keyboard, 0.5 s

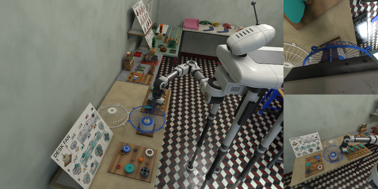R 139 941 1032, -10 98 -18, 88 0 -47, 6. Base. Camera 1044, 3 61 79, 100 -5 0

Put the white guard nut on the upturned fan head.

> r39 w1 z2
